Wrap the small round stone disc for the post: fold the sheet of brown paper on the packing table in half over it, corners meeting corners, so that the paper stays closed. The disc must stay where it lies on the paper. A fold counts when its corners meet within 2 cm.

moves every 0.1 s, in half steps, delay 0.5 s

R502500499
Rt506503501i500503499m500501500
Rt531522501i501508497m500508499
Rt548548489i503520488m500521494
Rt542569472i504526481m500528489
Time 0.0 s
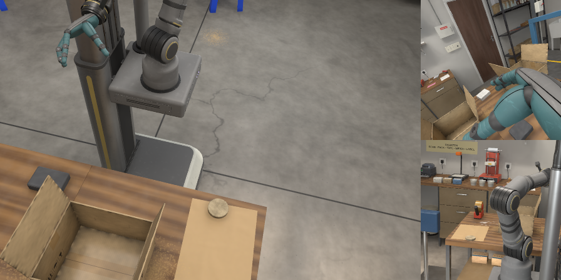C552 R434654424537541417409500459080t513490603i518589604m503590605e490649535

Rt509574461i504523481m500525486
Rt486554469i502514487m500518487
Rt484526486i501506494m500508493
Rt490508497i500501499m500502498
Rt497501500i499484509m501490506
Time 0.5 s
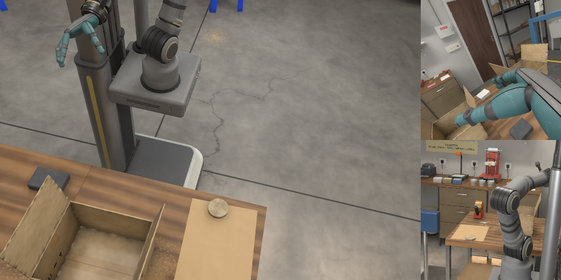C552 R434654424537541417409500459063t562533594i520606595m503610600e489649535

Rt500499501i498464510m501470512
Rt501498502i498457501m501454507
Rt503497501i498469494m500458497
Rt503497501i499485494
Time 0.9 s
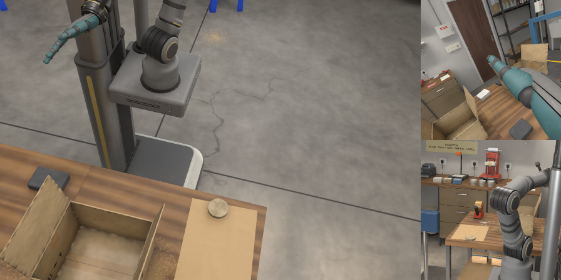C552 R434654424537541417409500459026t553583564i522618585m503627589e489649535

Rt502498501m500490495
Ri500498499
hold
R502502496501500502500
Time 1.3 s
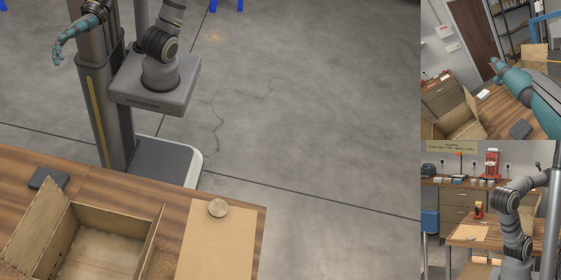C552 R434654424537541417409500459000t552582566i520573591m504580598e489649535

R502512486506498505500
R503532470513496511500
R505558452523494518500
R509584434531490527500
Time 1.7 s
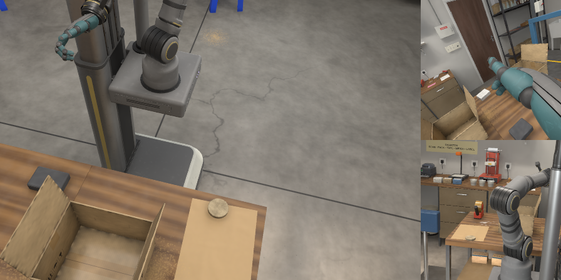C552 R434654424537541417409500459000t554580567i519568588m504570593e489649535

R516606420538484536500
R528628409543474543500
R543644405544464547500
R564658404542454548500
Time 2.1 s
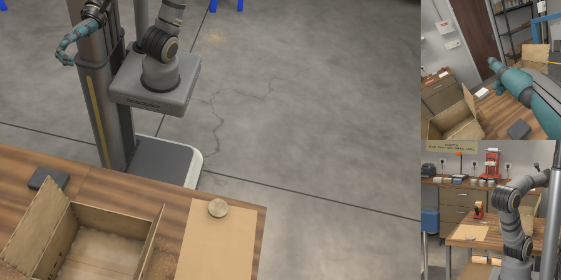C552 R434661419535552422410497457000t554580567i519568588m504570593e488647532

R586666411537444548500
R612670419532436544500
R633666431525428539500
R652656447517424530500
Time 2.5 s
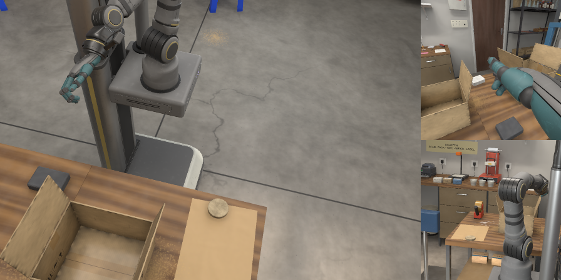C552 R438682405530576442419488443000t554580567i519568588m504570593e480641518

R662640465508424521500
R666620481501428512500
R661596495496434505500e464542412
R647574505494444499500
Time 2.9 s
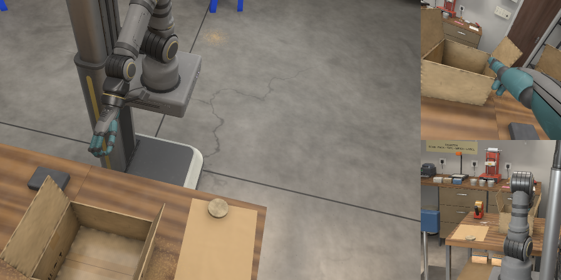C552 R456714391523593470451484414000t554580567i519568588m504570593e469640497

R625554513494454495500
R595536513494466492500
R563520509495478494500
R532510504
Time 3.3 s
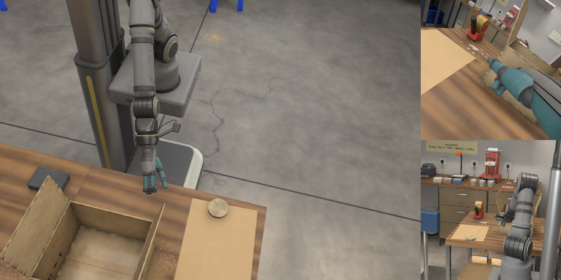C552 R489739387523596485501484401000t554580567i519568588m504570593e461646479

R512504503499496498500
hold
hold
hold
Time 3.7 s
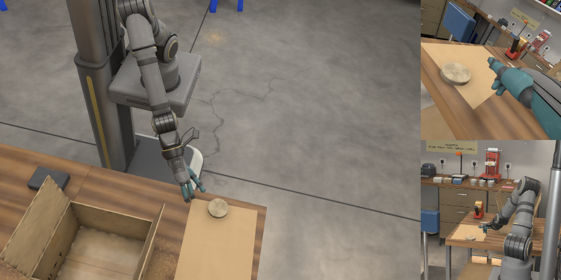C552 R504745389529595487519481404000t554580567i519568588m504570593e458652470

R502500499
R503502498
R503506498
R505510496
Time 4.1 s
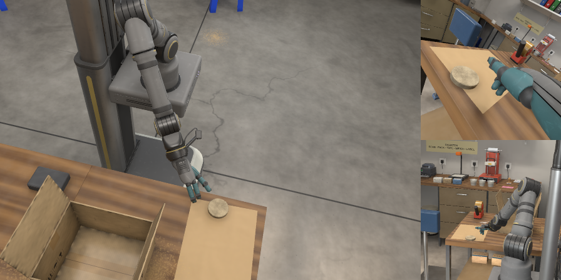C552 R506745390530594487521480404000t554580567i519568588m504570593e457652469

R505512496
R506512495
R505512496
R505512496
R504512495
R505512494
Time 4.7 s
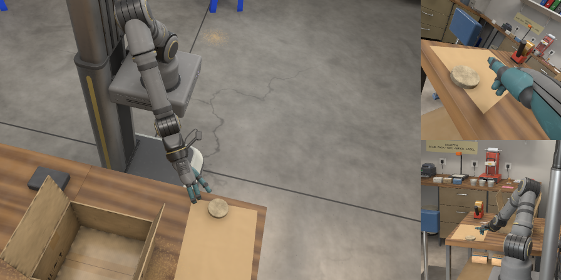C552 R506747389530594487521480404000t554580567i519568588m504570593e458653468

R506512495
R505512496
R503512498
R503512498
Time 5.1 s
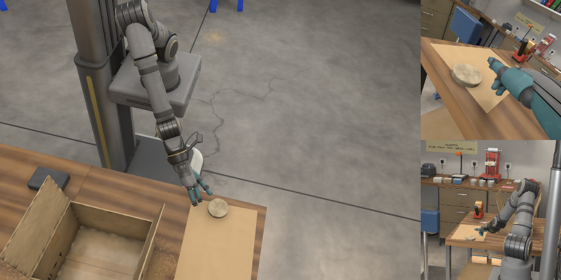C552 R507749388530594487521480404000t554580567i519568588m504570593e458654466

R504512499
R502512499
R500512500
R500512500
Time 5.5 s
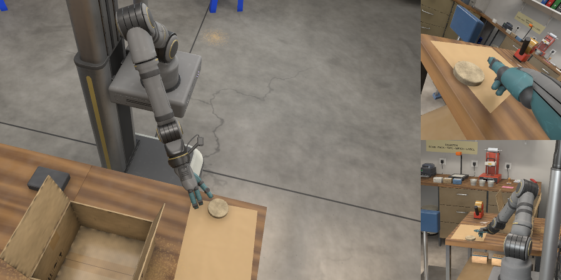C552 R508752388530594487521480404000t554580567i519568588m504570593e459656464

R502512499
R502498499m500500501
R501498502
Rm499501502
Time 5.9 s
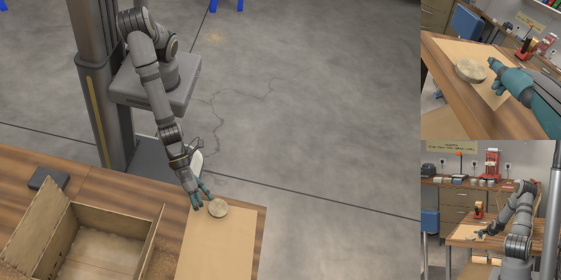C552 R508754387530594487521480404000t554580567i519568588m504570593e459657463

hold
hold
hold
R499502498
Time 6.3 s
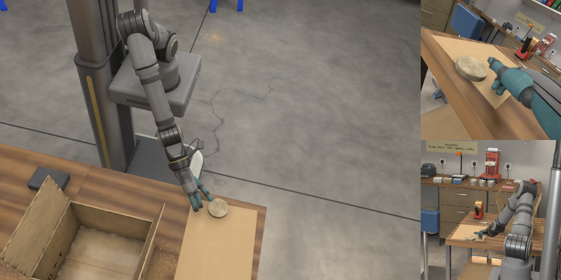C552 R508754387530594487521480404000t554580567i519568588m504570593e459657462

R493502500
R478504501
R462504502m500500501
R451504503
R445502505
R442502505
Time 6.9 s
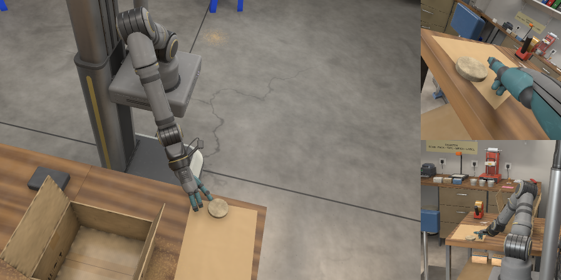C552 R508754387530594487521480404000t554580567i519568588m504571593e459657463

R443502499
R455504485
R468504469
R486504453m499499501
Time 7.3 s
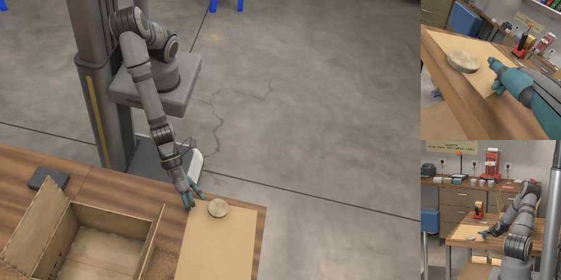C552 R500754388530594486521479404000t554580567i519568588m504572593e452658464

R497504445
R508502443
R515504442
R524504444m500503501
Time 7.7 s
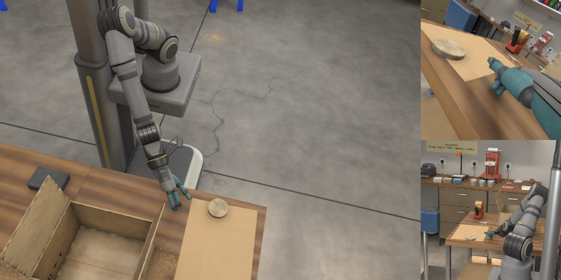C552 R491754385530594486521479404000t554580567i519568588m504570593e444660466

R529504447
R533504454m500504502
R535504460
R537502466m500503502
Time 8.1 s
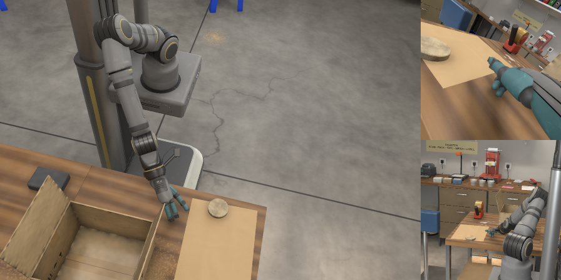C552 R492754374530594487521480404000t554580567i519568588m504568593e444666461

R535500470m501503502
R528484480
R520470490498498501500
R532466499495490504500m500500499
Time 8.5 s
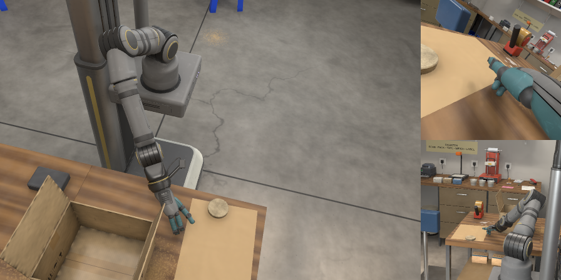C552 R497754367530594487521480404000t554580567i519568588m504570593e449670455

R555476505489480505500m500498499
R578492506486472508500
R590502505481468508500
R595504506481466508500
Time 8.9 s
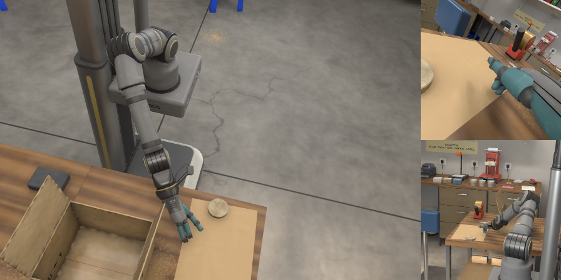C552 R502752363530594487521480404000t554580567i519568588m505573595e453670453

R598506506481466508500
R597506504481466508500
R598504503481466508500
R597504502481466508500
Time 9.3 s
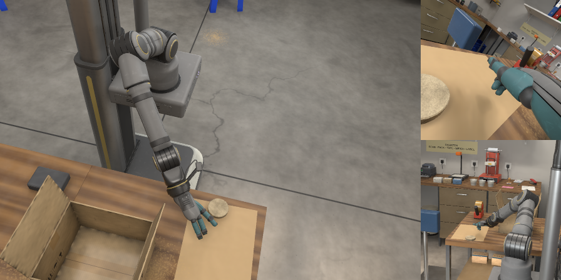C552 R516749364528594483539472412000t554580567i519568588m505571594e456671452

R590504502481468508500
R563504502487478507500
hold
hold
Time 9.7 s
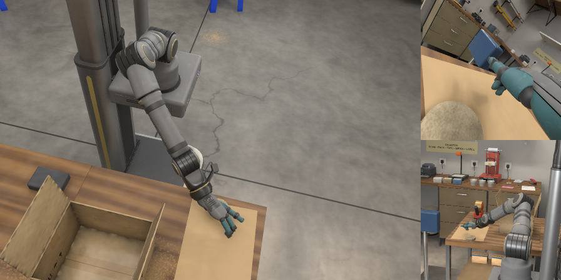C552 R534750364527594478559466427000t554580567i519568588m505571594e461678448

hold
R485494511503504500500
R466488522506510501500
R438480537510516503500
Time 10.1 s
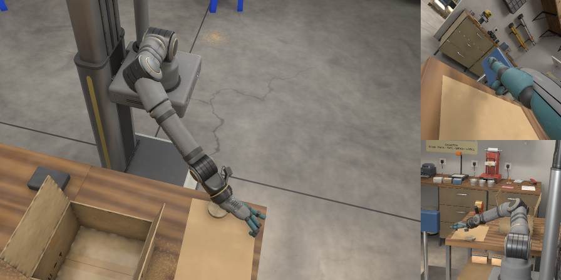C552 R544751365527593475568463437000t554580567i519568588m505571594e465684444

R419478548514522505500
R411482554515522507500
R409488555515522507500
R410496557515522507500
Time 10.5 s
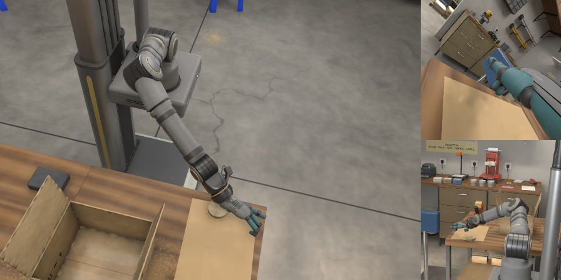C552 R541750366526593475567464435000t554580567i519568588m505571594e464680446

R412500556516520506500
R419506551515518507500
R429514541512516506500
R449528529508510504500
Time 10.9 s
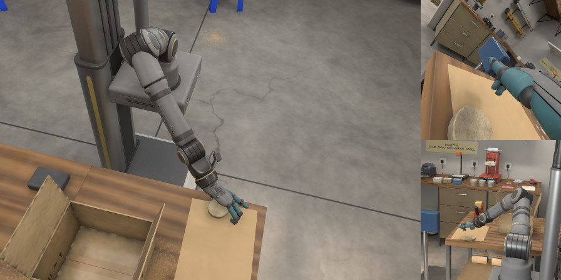C552 R526747375520596480559472424000t554580567i519568588m505571594e461665455

R469538515
R486540505
R496534501
R497520502
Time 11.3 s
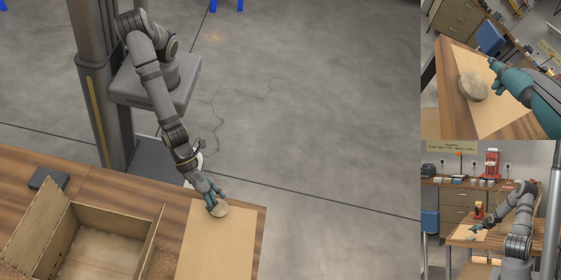C552 R510748385515598486550480415000t554580567i519568588m505571594e458656464

R490510503
R473508507m499500501
R457508509m499498501
R445508512
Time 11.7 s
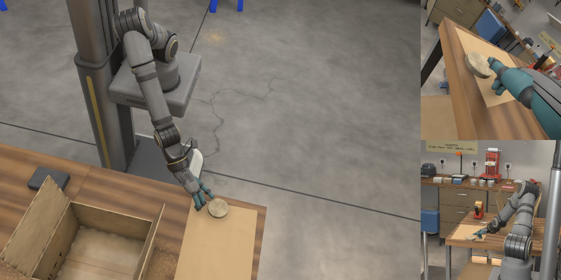C552 R506755387514598487548482414000t554580567i519568588m505571593e457658462

R442506512m499497502
R441506513
R445506512
R461508508m499497502
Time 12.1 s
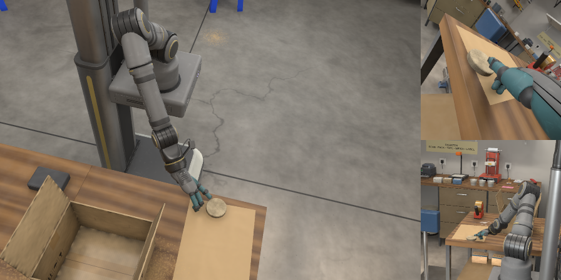C552 R501755388514598486548481415000t554580567i519568588m505572592e454658463

R481508504
hold
hold
Rm499497503
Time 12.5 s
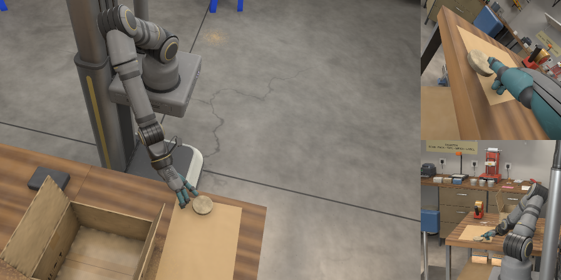C552 R491755390514598486548481415000t554580567i519568588m504572592e444660467

hold
R495508494
R490510483506496501500
R484510467507492503500
R478510456507490503500
R483508448506488501500
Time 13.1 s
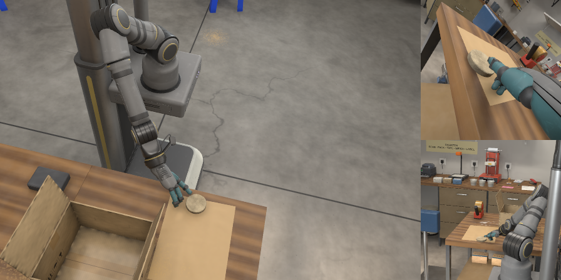C552 R489755390514598486548481415000t554580567i519568588m504571593e441660468

R488510445503486500500m499504504
R495510445503486500500m499506504
R500510446503486500500m500507504
R510510446503486500500m500508505
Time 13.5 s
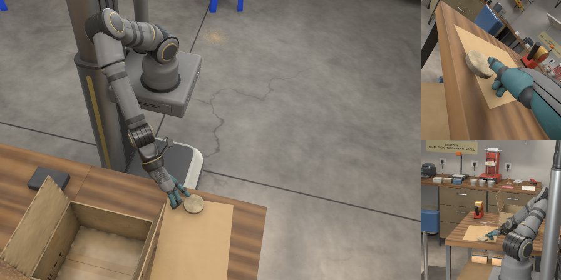C552 R487755384514598489553483417000t554580567i519568588m504565592e435667466

R515510452503486500500m500509505
R514510468m500509505
Rm500510505
R504512495
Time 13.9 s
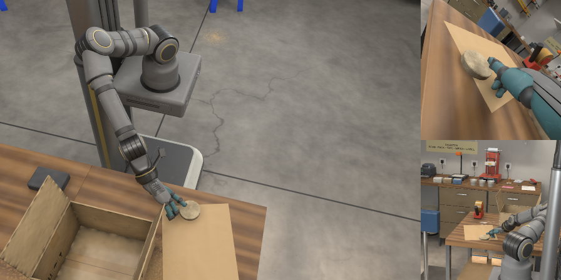C552 R486755375515598490560483422000t554580567i519568588m504566592e428681462

Rm500509504
hold
hold
hold
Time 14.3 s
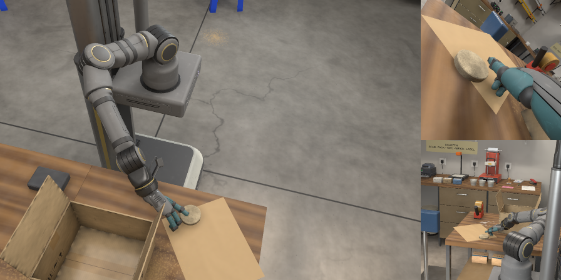C552 R488755370515598491564483425000t554580567i519568588m504569593e429688458

R503502498
R504490499
R508476497e500496503
R515466494m499502502e506492498
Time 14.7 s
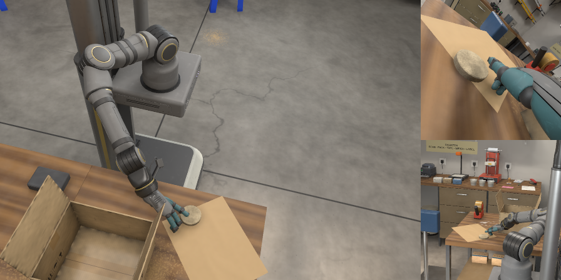C552 R488755369516598490564483425000t554580567i519568588m504572593e429688458

R544470483500500500500m500496498e528490480
R578482471m500494497
R604494462m500494497
R610500461497498500500
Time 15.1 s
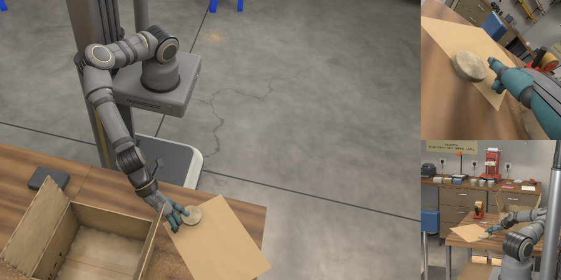C552 R488753369515598492564484425000t554580567i519568588m504577597e430687458

R611500459
R611502459
R611502459
R606504463
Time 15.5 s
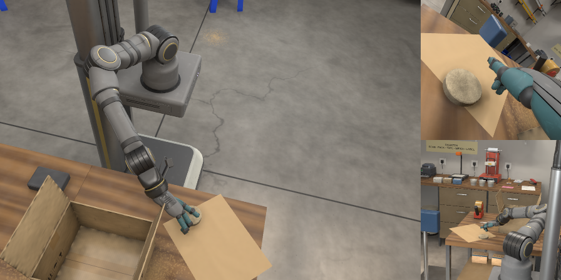C552 R500749365515598492564484425000t554580567i519568588m504572594e438686453

R580516474497500500500
R551528488
R522534496
R511532505
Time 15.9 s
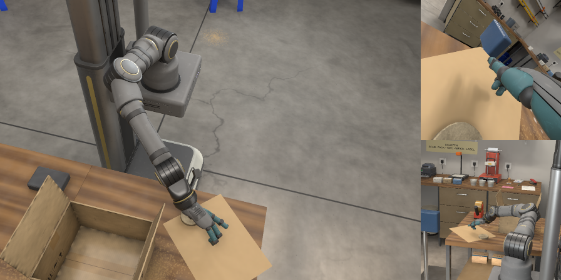C552 R522750356516598491565483426000t554580567i519568588m504570594e455690445

R516522523499498498500
R527514545499494498500e485480503
R532512558500492500500m501500502e481470508
R531510567500492500500e483462510
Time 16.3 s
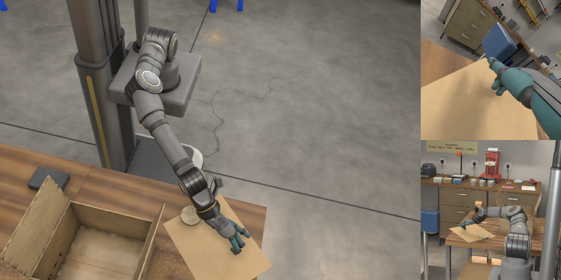C552 R531754354516598491565482426000t554580567i519568588m504570594e466695442

R526510570502492499500
R521510571502492499500m501500503
R516510570m501499503
R511510571503494500500
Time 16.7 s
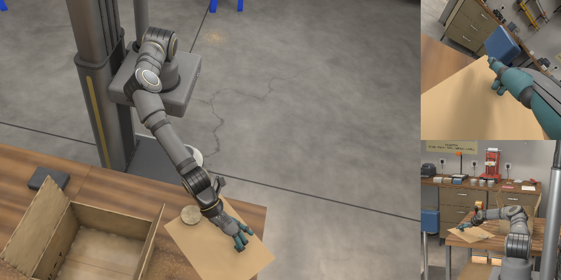C552 R535755361518598489567480428000t554580567i519568588m504571592e463692442

R506510570503492500500
R503508562
R502492543m500497502
R504476519504498502500m500496502
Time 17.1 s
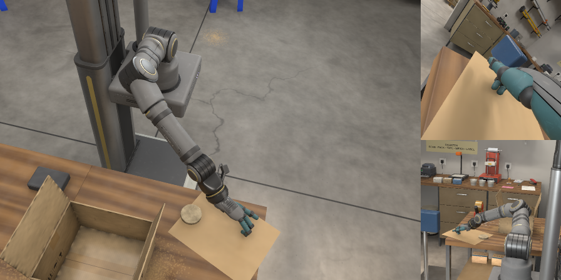C552 R539755371519597488569478431000t554580567i519568588m504572593e462683445

R517472493501498502500
R532474472498498501500m500500499
R552488455496498501500
R561496444494498499500
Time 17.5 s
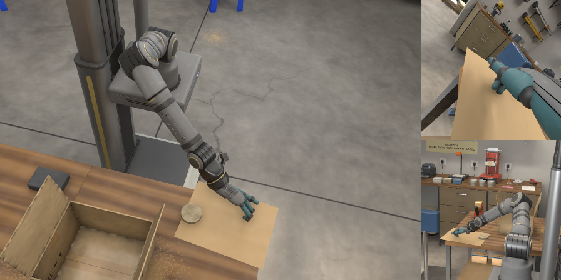C552 R539755382520597489571477433000t554580567i519568588m504572594e462674449

R567502439494498499500m500501499
R568502437493498500500
R570502437492498499500
R566504441492498499500
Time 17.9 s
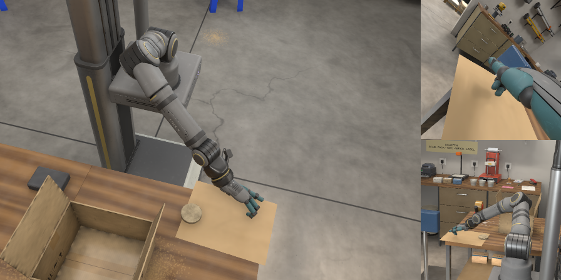C552 R546750377520597488572477434000t554580567i519568588m504570594e464676448

R544504461494500499500
R520502480
hold
hold
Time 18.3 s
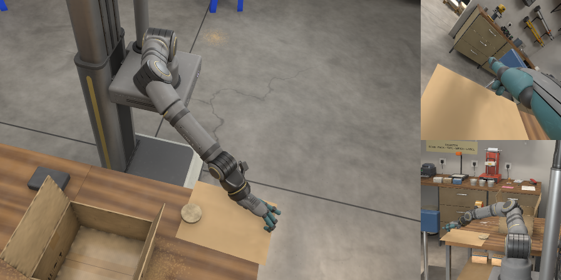C552 R558751365520597485573475437000t554580567i519568588m504571593e475690443

hold
R502510506501498502500
R501522512502496503500
R503538518504494505500
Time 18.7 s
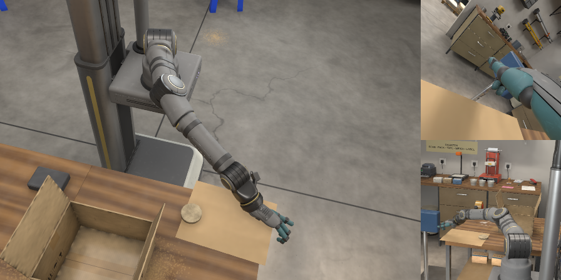C552 R562751361520596483573474437000t554580567i519568588m504571593e483697442

R501544522505492506500
R495540523506492508500
R485526521508494511500
R477512516509498513500
R471500514511500515500
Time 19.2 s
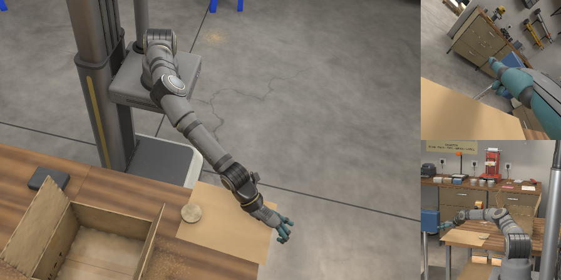C552 R562755363519597485575475438000t554580567i519568588m504571593e482698442

R468494511509500513500
R470488509509500513500e486486501
R481478504507500510500
R492468503506500508500
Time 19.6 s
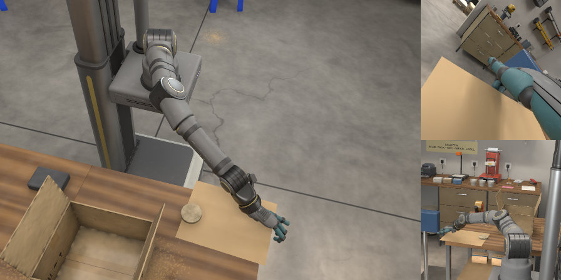C552 R561761366514598489578482440000t554580567i519568588m504571593e482699442

R498462501505500506500
R497460502505500506500
R485460506506500508500
R474462509510500510500
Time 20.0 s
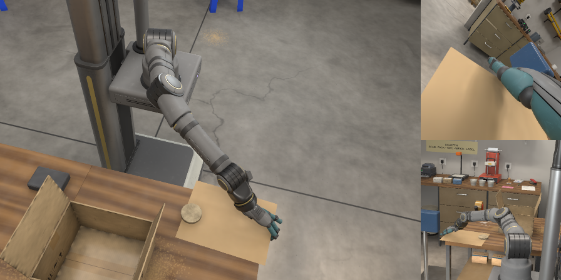C552 R555759368506600495579492439000t554580567i519568588m504571593e479696442

R465464510511500512500
R463468510509500513500
R461468511508500511500
R459470512508500511500
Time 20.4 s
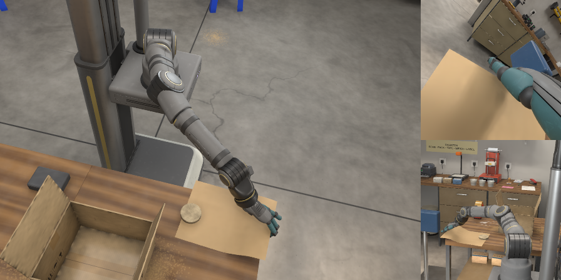C552 R553752369501600498579498439000t554580567i519568588m504571593e480693443

R459470512509500513500
R461470511509500513500
R474480509509500509500
hold
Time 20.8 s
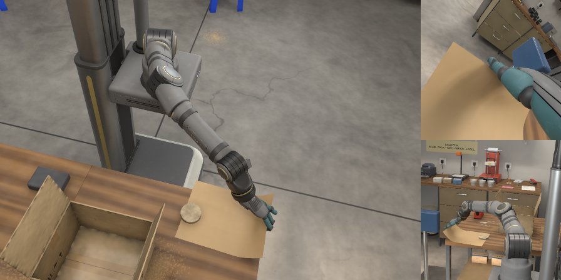C552 R547746371495600504579506439000t554580567i519568588m504571593e478688444

R498498501501500502500
hold
hold
hold
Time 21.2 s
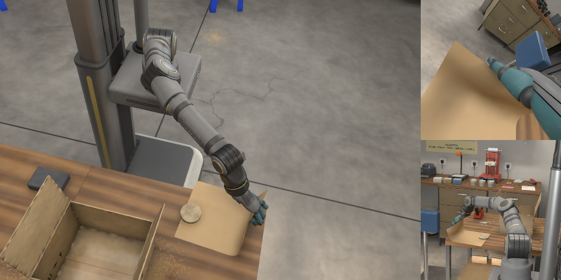C552 R539741373487599510578516440000t554580567i519568588m504571593e476684444

R500500503497506500500
R498502504495514496500
R496504508491524494500
R494504509487532492500e469458515
R494504512487536492500
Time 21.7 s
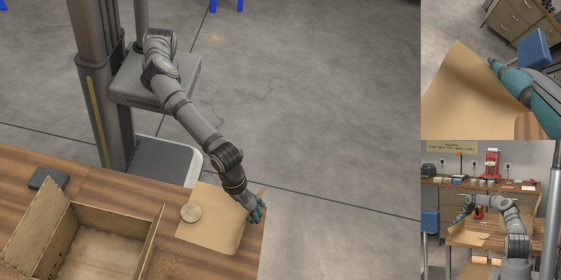C552 R538740373486599510578517440000t554580567i519568588m504571593e476684444

R494506512486536491500
R494506512486536491500
R494508512486536491500
R494508509487536492500
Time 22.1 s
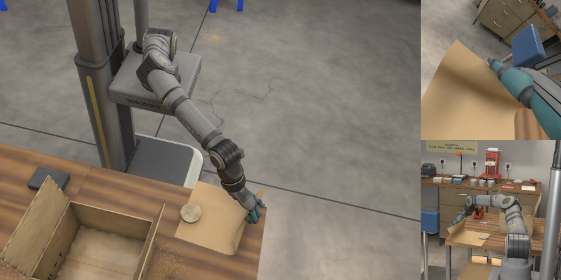C552 R538741374490599507570512430000t554580567i519568588m504571593e472679446

R496510508487536492500
R497510507486538495500
R497510507486538501500
R499512506485538503500
